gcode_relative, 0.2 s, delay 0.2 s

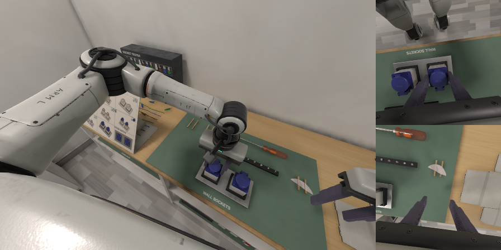R 340 -351 116, 0 0 -100, -21 -98 0, 66. L 372 -8 88, 0 0 -100, 20 98 0, 54. Base. Camera 145 25 547, 64 21 -74, 31 -95 0

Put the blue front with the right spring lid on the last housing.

T2 G91 G1 X0.0 Y0.0 Z0.0 A0.0 B0.0 C0.0 S65.8
